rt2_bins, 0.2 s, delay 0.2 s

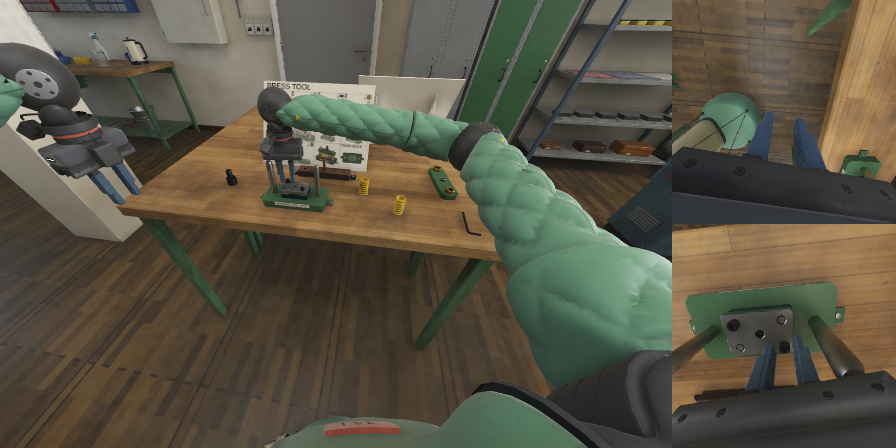R 777 1 932, 0 0 -100, 23 97 0, 22. L 623 340 1030, 0 0 -100, 86 -50 0, 26. Camera 143 -14 1315, 71 -16 -69, -21 -98 0

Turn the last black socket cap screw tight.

0 129 128 127 128 127 211 204 128 128 128 128 128 128 195
